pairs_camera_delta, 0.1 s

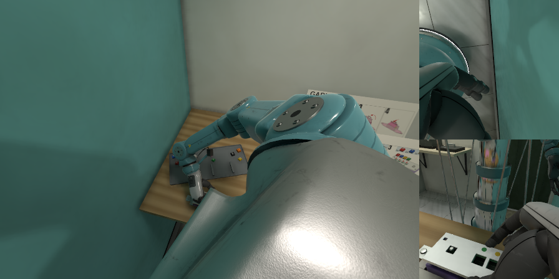R 11 233 680, 60 64 48, -23 71 -67, 29, tips 16 17 124, 15 77 125, 7 45 63. L -285 617 408, -38 -51 77, -12 -80 -58, 96, tips 15 12 123, 21 -106 124, 4 -106 125. Base. Head -58 48. Camera 695, 0 -67 -74

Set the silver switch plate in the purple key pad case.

R: position x=+0 y=+1 z=+0 rotation rx=+0.0 ry=-0.4 rz=+0.3 grip=-15 thumb thumb_x=-1 thumb_y=+13 thumb_z=-2 index index_x=+1 index_y=-14 index_z=-2 middle middle_x=+0 middle_y=+0 middle_z=+0 | head pan=+0.2 tilt=+0.0
